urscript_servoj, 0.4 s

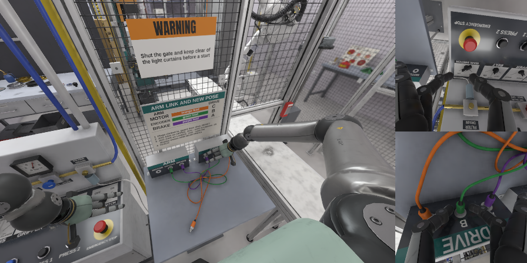R joints 77 60 -113 86 -27 -2 24, 602 -365 925, 40 23 -89, -6 97 23, 28, tips 0 -24 145, 23 101 131, 0 23 146, -23 101 131. L joints 103 58 -116 134 -69 -24 73, 451 251 1080, 34 0 -94, 0 100 0, 30, tips 0 25 145, 23 -101 131, 0 -23 147, -23 -99 132. Torso joints 907. Base. Head -22 42. Camera 133 -32 1640, 69 -28 -67, -38 -93 0
servoj([1.3370, 1.0526, -1.9708, 1.5073, -0.4773, -0.0417, 0.4140]) # right
rq_move(197) # right
set_thumb([0.000, -0.024, 0.145]) # right
set_index([0.023, 0.101, 0.131]) # right
set_middle([0.000, 0.023, 0.146]) # right
set_ring([-0.023, 0.101, 0.131]) # right
servoj([1.7933, 1.0086, -2.0161, 2.3459, -1.2062, -0.4250, 1.2750]) # left
rq_move(195) # left
set_thumb([0.000, 0.025, 0.145]) # left
set_index([0.023, -0.101, 0.131]) # left
set_middle([0.000, -0.023, 0.147]) # left
set_ring([-0.023, -0.099, 0.132]) # left
set_torso([0.907])
set_base([0.000, 0.000, 0.0000])
set_head([-0.3866, 0.7333])

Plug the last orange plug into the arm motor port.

servoj([1.4218, 1.1927, -1.9411, 1.7125, -0.5825, -0.0935, 0.4084]) # right
set_thumb([0.000, -0.025, 0.145]) # right
set_index([0.023, 0.102, 0.130]) # right
set_middle([0.000, 0.022, 0.146]) # right
set_ring([-0.023, 0.102, 0.130]) # right
servoj([1.7938, 1.0091, -2.0161, 2.3473, -1.2068, -0.4254, 1.2760]) # left
set_index([0.023, -0.103, 0.129]) # left
set_middle([0.000, -0.022, 0.146]) # left
set_ring([-0.023, -0.103, 0.128]) # left
set_base([0.000, 0.000, 0.0001])
set_head([-0.3847, 0.7333])
